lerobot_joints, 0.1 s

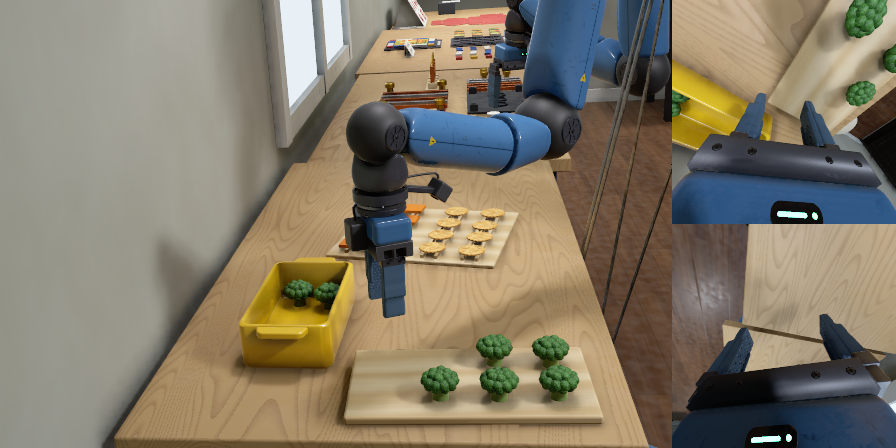R joints 27 -11 132 0 -114 19, 332 -345 160, 11 -6 -99, 72 70 4, 94. L joints 62 9 97 1 -107 -22, 272 577 94, 1 -1 -100, -65 76 -1, 50. Torso joints 830. Base. Camera -137 1526 568, 42 -84 -33, -90 -42 -7
{"right_j1.pos": 27.2, "right_j2.pos": -11.4, "right_j3.pos": 132.2, "right_j4.pos": -0.1, "right_j5.pos": -113.8, "right_j6.pos": 18.8, "right_grip.pos": 100, "left_j1.pos": 62.3, "left_j2.pos": 9.3, "left_j3.pos": 97.3, "left_j4.pos": 0.5, "left_j5.pos": -106.9, "left_j6.pos": -21.6, "left_grip.pos": 53, "t1.pos": 830.3, "forward.pos": 0.0, "left.pos": 0.0, "turn_left.pos": 0.0}

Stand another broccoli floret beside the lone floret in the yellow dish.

{"right_j1.pos": 27.1, "right_j2.pos": -11.5, "right_j3.pos": 132.2, "right_j4.pos": -0.2, "right_j5.pos": -113.8, "right_j6.pos": 18.8, "right_grip.pos": 100, "left_j1.pos": 69.0, "left_j2.pos": 11.1, "left_j3.pos": 94.3, "left_j4.pos": 0.1, "left_j5.pos": -105.6, "left_j6.pos": -28.4, "left_grip.pos": 53, "t1.pos": 830.3, "forward.pos": -0.1, "left.pos": 0.0, "turn_left.pos": 0.0}
